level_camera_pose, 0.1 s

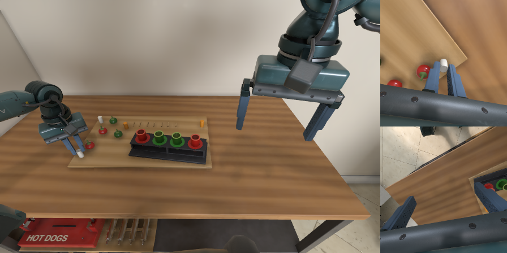R 154 209 244, 0 100 0, -97 0 25, 110. L -378 436 396, 0 100 -1, -80 -1 -60, 15. Base. Camera 482, 0 65 76, 100 0 0
R539552311500600500403500525110 L405609349500600499420499440015 B500500500

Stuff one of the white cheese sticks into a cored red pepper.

L410605350500600499420499440014
